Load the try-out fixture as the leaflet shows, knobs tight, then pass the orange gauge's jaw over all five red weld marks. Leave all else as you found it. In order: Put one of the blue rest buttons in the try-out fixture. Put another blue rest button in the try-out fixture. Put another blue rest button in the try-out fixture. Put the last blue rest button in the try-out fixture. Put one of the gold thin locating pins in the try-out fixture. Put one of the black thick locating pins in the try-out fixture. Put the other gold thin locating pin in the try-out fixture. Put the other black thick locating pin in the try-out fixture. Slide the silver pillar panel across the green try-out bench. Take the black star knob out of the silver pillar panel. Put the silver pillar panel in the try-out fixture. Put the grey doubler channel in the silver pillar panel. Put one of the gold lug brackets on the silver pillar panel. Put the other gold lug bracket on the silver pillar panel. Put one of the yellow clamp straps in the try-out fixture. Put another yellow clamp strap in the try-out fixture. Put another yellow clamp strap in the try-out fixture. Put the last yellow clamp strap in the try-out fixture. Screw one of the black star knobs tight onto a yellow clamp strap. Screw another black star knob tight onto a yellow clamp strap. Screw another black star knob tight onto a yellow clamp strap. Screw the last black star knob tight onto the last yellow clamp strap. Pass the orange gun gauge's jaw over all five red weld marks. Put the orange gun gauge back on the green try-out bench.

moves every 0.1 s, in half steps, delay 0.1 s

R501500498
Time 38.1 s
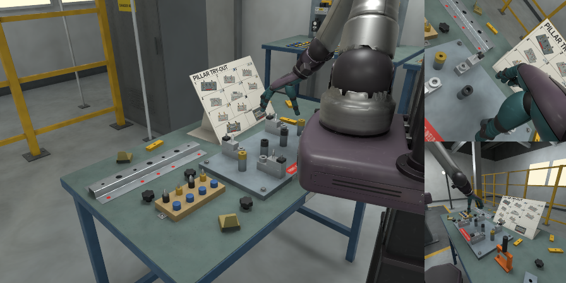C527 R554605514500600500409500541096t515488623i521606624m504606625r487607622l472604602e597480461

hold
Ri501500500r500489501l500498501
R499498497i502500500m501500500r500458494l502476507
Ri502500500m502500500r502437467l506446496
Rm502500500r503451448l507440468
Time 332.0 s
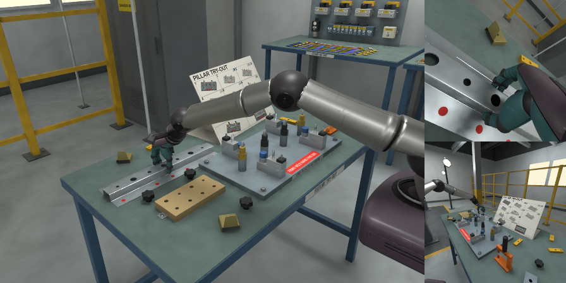C527 R452649500500600500432500573040t515519624i524574625m506574625r490540558l479540553e545564440

R504454500r500501499l500501499
R506416501
R508366502
R517334502t503532490i498483496m499483495r499501499l500501499
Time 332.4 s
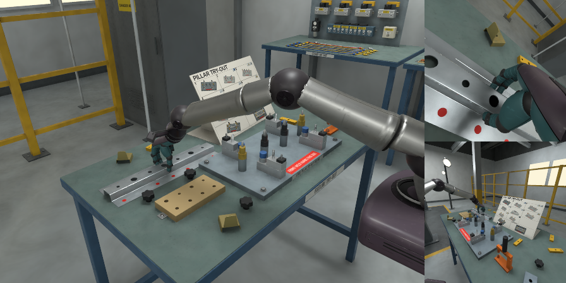C527 R452642500500600500432500573016t516534621i523564623m506565623r490541557l478541551e547558440

R526350503t501511497i499492499m500492499
R535362508t497482508i501508504m501507505r500500504l501499504
R534404505t498484508i501504503m501504505r500498510l501497509
R525444505t498489506i501502502m500501504
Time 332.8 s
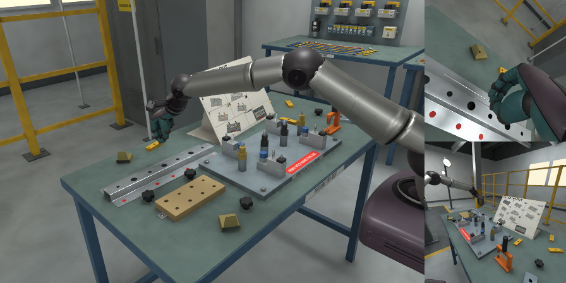C527 R456619501500600500432500573005t516540621i523561624m506560623r490541559l479541553e553547439

Rt500500502i501497501
Rt500504500i500496500m500495500
Rt500506500i500495500m500494500
Ri500494500m500494500
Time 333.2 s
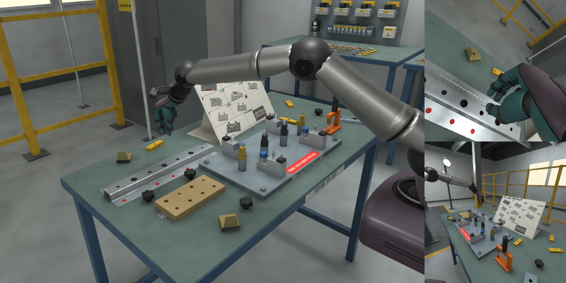C527 R458615501500600500431500573006t515537624i524559625m506557626r490540566l479539560e555546439

Rt500502500i500497500m500497500
R501512498t500484500i500513500m500515499
R495534497t500474500i501525500m500526500
R487566495t500471500i500522500m500530500
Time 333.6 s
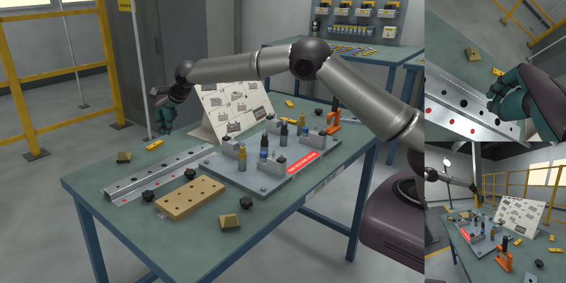C527 R458616501500600500432500573015t515532625i524563626m506561625r490540566l479539560e554546439

R481596494i500518500
R478604495
R481598494
R487570495
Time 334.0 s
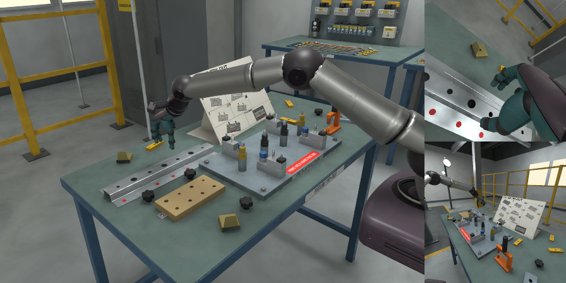C527 R454630500500600500432500573062t515508625i524585626m506586626r490540566l479539560e549554439

hold
hold
hold
R503500499500498500500
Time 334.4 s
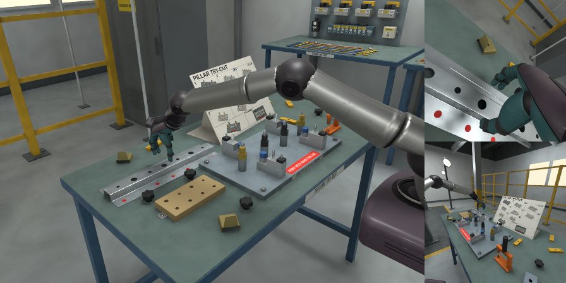C527 R453637500500600500431500573064t515507625i524586626m506586626r490540566l479539560e548557439

hold
hold
R502502501t500501500i500501500m500499500
R502522501t500503500i500498500m500497500
R502546501t500503500
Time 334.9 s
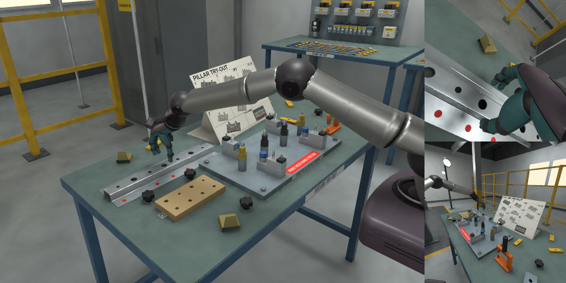C527 R453637500500600500431500572063t515508624i524586626m506586626r490540566l479539560e548558440

R502564501
R502566501t500504500i499500500m500498500
R503550499t501514499i499495500m500493499r500500498l500500498
R503530499t500504500i500497500m500495500r501500500l501500500
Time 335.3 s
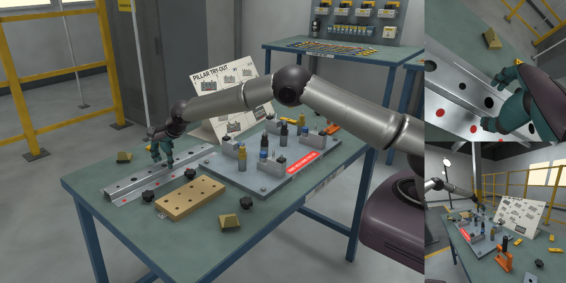C527 R453646500500600500431500572056t515512625i524584626m506582626r490540566l479539560e546563441

Rt500503500i500497499m500495500r500500501
Rt499497500i500495499m500495500l500500501
Rm500495500
Ri500495500m500499500
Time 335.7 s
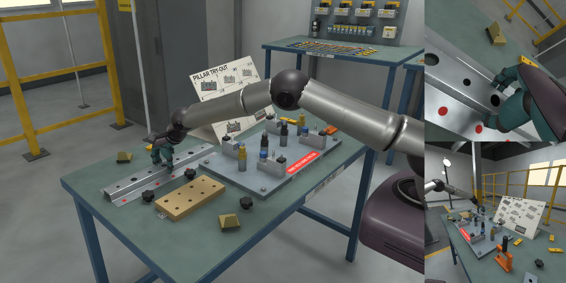C527 R453649500500600500431500572046t515516624i523578625m506576625r490540566l479539560e545564441

Ri500496500m500501500
Ri500496500
Rt501505500i500499500m500497499
Rt501517498i500493499m500491498r500500498l501501498
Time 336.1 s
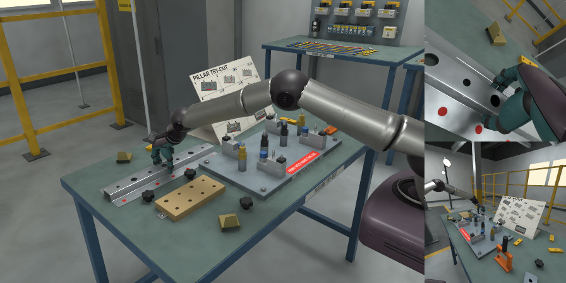C527 R453649500500600500431500572045t515515624i523575625m506576625r490540566l478539560e545564441

Rt502528494i499487498m500486496r500500497l501500497
Rt502530492i499485497m499485495l501500497
Rt503531491i498483496m499483495r500500497l501500497
Rr500500497
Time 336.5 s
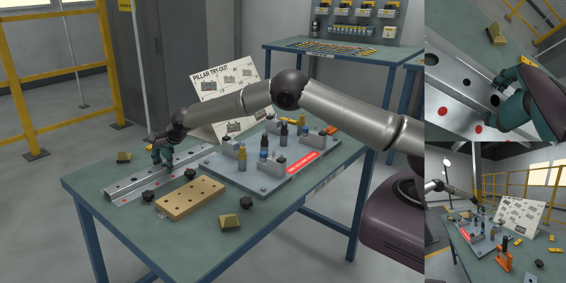C527 R453649500500600500431500572040t515519624i524574625m506574625r490540563l479539556e545564440

Rr500500497l500500498
Rr500500497l500500498
hold
Rr500501497l500501498
hold
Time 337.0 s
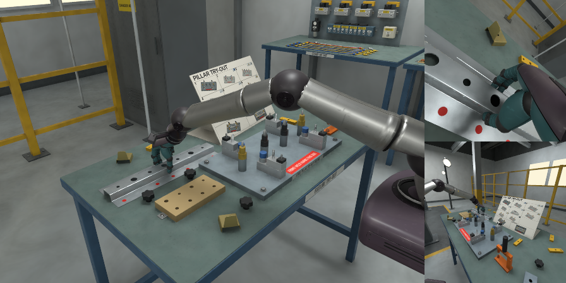C527 R453649500500600500431500572040t515519624i523574625m506574625r490540559l479539554e545564441

hold
R503496499r500501499l500501499
R503488499
R504464500
R504430500m500483494r500501499l500501499
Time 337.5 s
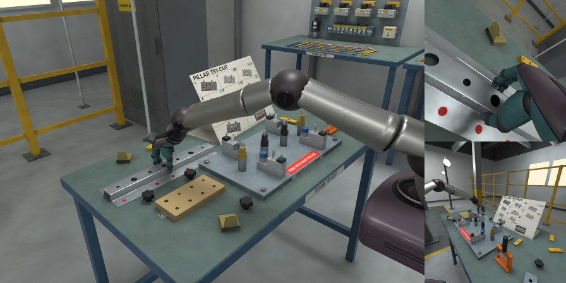C527 R453649500500600500431500572040t515519624i523574625m506574625r490541557l478541552e545563440

R508382502
R512342502
R526346503t501516494i500490498m499490498r499501499
R531356506t500507498i500493499m499493500
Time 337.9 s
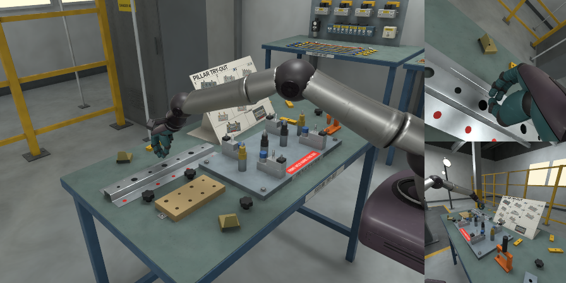C527 R454632500500600500431500572000t518547616i522558622m506557620r490542556l478542551e550553439

R536388506t497484508i502505504m500505506r500498510l501497509
R527432506t498486508i501504503m501504505
R517470502t498490506i501501502m501501504
Rt500501502i500496501m500496501
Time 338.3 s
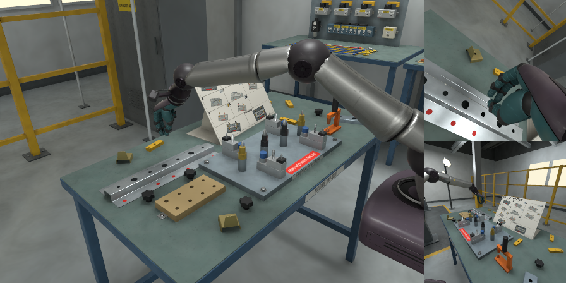C527 R458615501500600500431500572009t515536624i524561625m506558625r490540565l479539559e555546439

Rt500506500i500495500m500495500
Rt500506500i500494500m500494500
R503504499t500492500i500507500m500509500
R496524498t500478500i500522500m500523500
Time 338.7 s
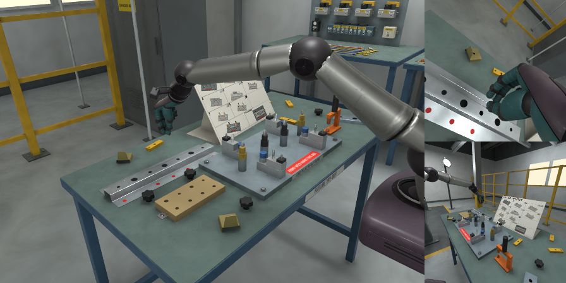C527 R458615501500600500431500572000t515540625i524555626m506552626r490540566l479539560e555545439

R490552497t500470500i501528500m500529500
R482584495t500476500i500521500
R479604493t500487499i500511499m500513499
R479602493i499504499
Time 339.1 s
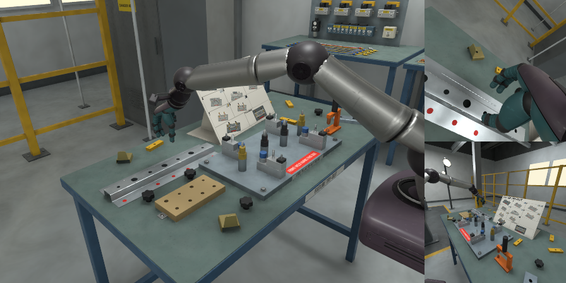C527 R456623500500600500431500572058t515510625i524584626m506582626r490540566l479539560e551551439

R485584494
R491550495
hold
R501506498
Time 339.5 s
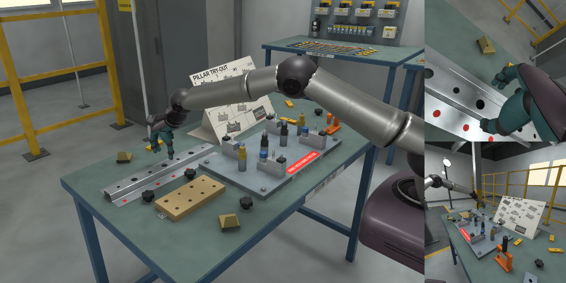C527 R453636499500600500431500572063t515508624i524586625m506587625r490540566l479539560e548557440

hold
hold
R502524501t500503500i500499500
R504546502t500507500i500497500m500497500r500500499l500500499
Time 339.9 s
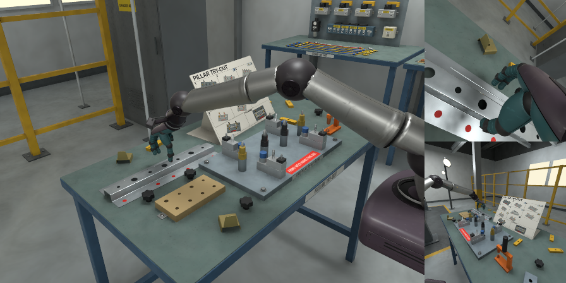C527 R453637499500600500431500572063t515508624i524586625m506587625r490540566l479539560e548557440

R504566502t500503500m500496500r500500501l501500500
R504568500t500506500i500497500m500497500r500500499l500500499
R503552499t500504500i500495500m500496500r500500501l500500501
R503532499t500504500i500495500m500495500
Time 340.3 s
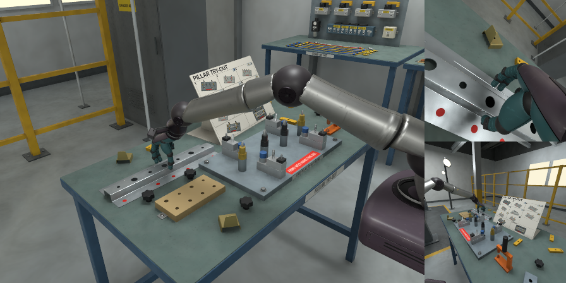C527 R453648500500600500431500572052t515515624i523582625m506583625r490540566l479539559e546562440

Rt500503500i500495500m500495500
Rt500503500i500495500m500495500
R503500499t500503500i500495500m500495500
Rt500499500i500496500m500495500l500500499
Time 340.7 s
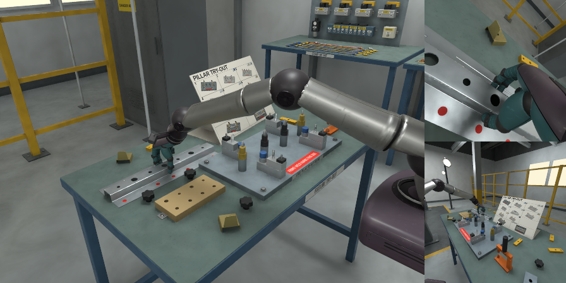C527 R453649500500600500431500572044t515517624i524575625m506576625r490540566l479539560e545563440

Rt499500500i500499500m500499500
Rt501513498i500495499m500495498r500500498l500500498
Rt502526494i499489498m500490497r500500497l501500497
Rt503532491i499485497m499486496r500500497
Rr500500497l501501497
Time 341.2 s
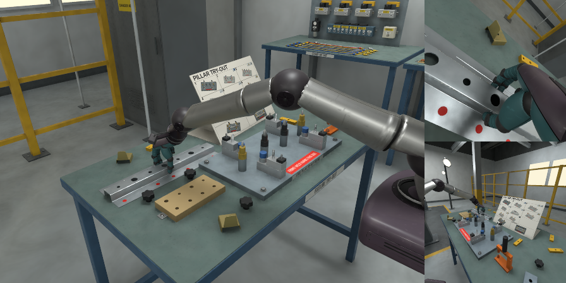C527 R453649500500600500431500572040t515519624i524575625m506575625r490540564l479539557e545563440

Rt503531491i498483496m499484495r500500497
Rr500500497l500500498
Rr500500497l500500498
hold
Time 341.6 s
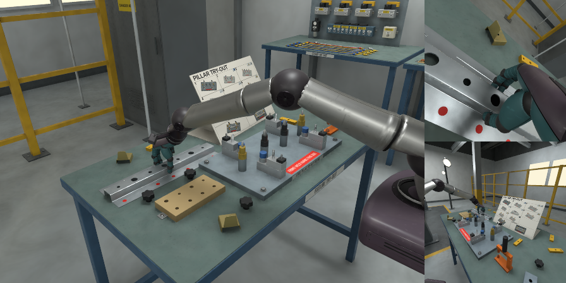C527 R453649500500600500431500572040t515519624i523574625m506574625r490540560l479540554e545563440

R504496500m500485496r500501497l500501498
R504488500
R504464500
R504430500r500501498l500501499
R506382501501500503500
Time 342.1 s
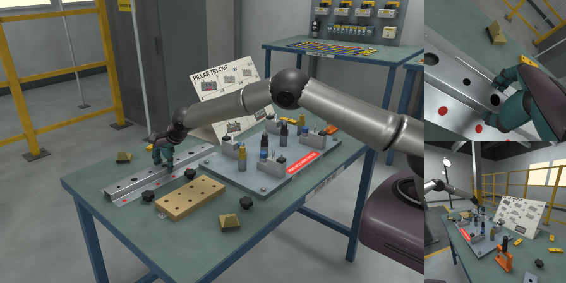C527 R453649499501600500431501572040t515519624i523574625m506574625r490541557l478541552e546562440

R512342502
R526346503t501516494i500490498m500490497r499502499
R531358506t500507499i500493500m500493499l500500499
R536388506t497484509i502505504m501503505r500498510l501498508
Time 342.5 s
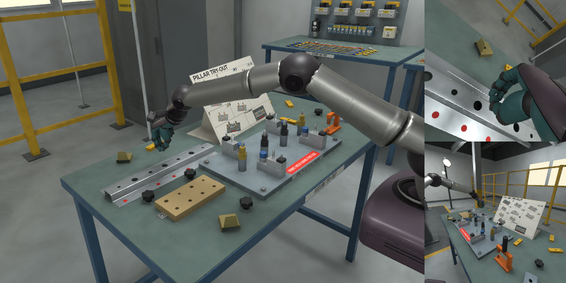C527 R455626500499600500431499572000t517549616i523558622m506557620r490543556l478542551e552550439

Rt498485508i501503503m500504505
R517468502t498491505i501500501m500501503
Rt500502501i500496500m500496500
Rt500505500i500495500m500495500
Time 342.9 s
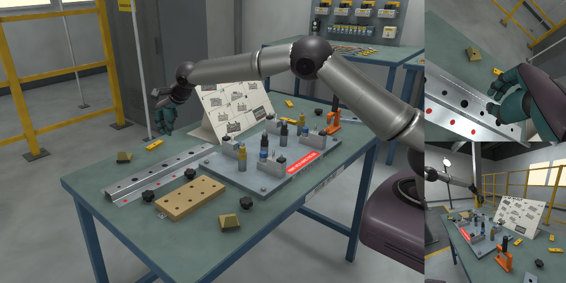C527 R458615501500600500431500572008t515536624i524560625m506559625r490540566l479539559e555545439

R503498499t500505500i500496500m500496500
Rt500504500i500495500m500496500
R501510498t500486500i500510500m500512500
R496530498t500473500i500522500m500520500
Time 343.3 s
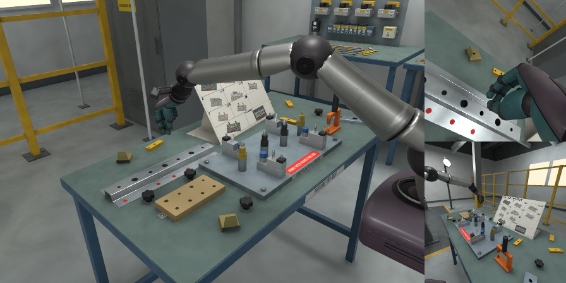C527 R458615501500600500431500572000t515542624i524554625m506554625r490540566l479539559e555545439

R490558497t500472500i501528500m500525500
R482588495t500478500i500520500m500520500
R478602495i499511500m500514500
R479598493m500507500
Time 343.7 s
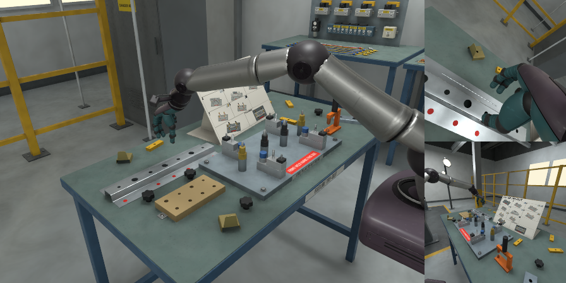C527 R456624500500600500431500572057t515511625i524583626m506582625r490540566l479539559e551551439

R484576496i500502500
R493544496
hold
hold
